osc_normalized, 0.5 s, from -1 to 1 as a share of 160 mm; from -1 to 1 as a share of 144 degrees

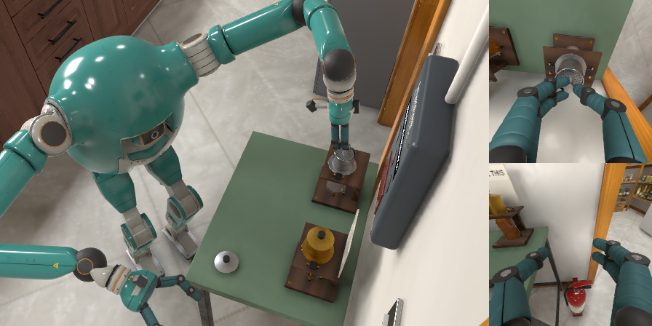R 645 -195 121, 83 49 -28, 51 -86 -1, 66, tips 0 -42 146, 12 41 146, -12 41 147. L 549 356 207, 20 9 -97, -57 82 -4, 5, tips 0 12 145, 12 -10 146, -12 -10 146. Base. Camera 1004 -320 1098, -49 38 -78, 61 79 0

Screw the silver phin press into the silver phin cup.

[0.000, 0.000, 0.000, 0.000, 0.000, 0.000, -0.06, 0.000, 0.000, 0.000, 0.000, 0.000, 0.000, 0.000, 0.000, 0.000, 0.039, 0.018, -0.076, -0.028, 0.044, 0.000, 1.00, 0.000, 0.000, 0.000, 0.000, 0.000, 0.000, 0.000, 0.000, 0.000, 0.000, 0.000, 0.000]
